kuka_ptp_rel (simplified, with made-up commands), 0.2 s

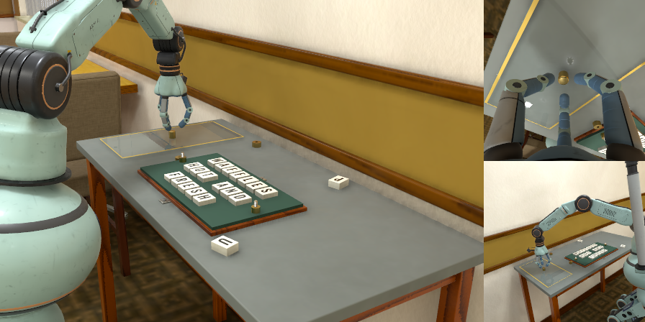R joints -30 51 64 -6 56 126, 530 323 48, 0 0 -100, -6 -100 0, 36, tips 0 -26 147, 23 13 146, -23 13 146. Torso joints 240. Base. Camera -435 -941 498, 66 67 -34, 71 -71 0

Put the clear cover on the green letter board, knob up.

PTP_REL {A1 0.01, A2 1.15, A3 -0.16, A4 -0.08, A5 -0.96, A6 -0.12}
GRIP(36.3)
